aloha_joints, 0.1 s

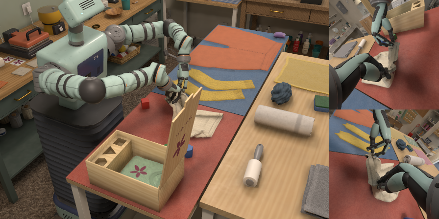R joints 107 42 -86 96 111 -56 49, 484 53 133, -23 5 -97, 66 74 -12, 0, tips 12 33 105, 19 42 105, 5 48 104. L joints 67 73 -46 114 117 -77 38, 467 170 132, -23 -10 -97, -72 69 10, 0, tips 9 -46 100, 16 -29 99, 3 -55 106. Torso joints 219. Base. Camera 1076 -1083 1004, -39 71 -58, 89 46 -3
[1.169, 1.266, -0.803, 1.991, 2.036, -1.345, 0.658, 0.00, 0.009, -0.046, 0.100, 0.016, -0.029, 0.099, 0.003, -0.055, 0.106, 1.869, 0.728, -1.510, 1.682, 1.943, -0.982, 0.859, 0.00, 0.012, 0.033, 0.105, 0.019, 0.042, 0.105, 0.005, 0.048, 0.104, 0.219, 0.000, 0.000, 0.000]

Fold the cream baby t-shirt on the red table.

[1.108, 1.313, -0.782, 2.117, 1.938, -1.273, 0.691, 0.00, 0.017, -0.068, 0.085, 0.013, -0.017, 0.091, 0.003, -0.040, 0.100, 1.895, 0.764, -1.565, 1.827, 1.769, -0.902, 1.013, 0.00, 0.017, 0.068, 0.083, 0.014, 0.017, 0.090, 0.004, 0.038, 0.100, 0.220, 0.000, 0.000, 0.000]
